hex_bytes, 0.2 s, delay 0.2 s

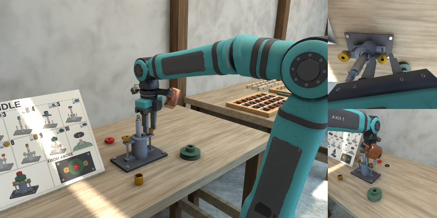R -54 378 940, 0 100 0, 54 0 84, 37. Base. Camera 489, 0 31 95, 100 0 0

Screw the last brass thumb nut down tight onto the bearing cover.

7FD8068007FC7FF2F9A91800800800
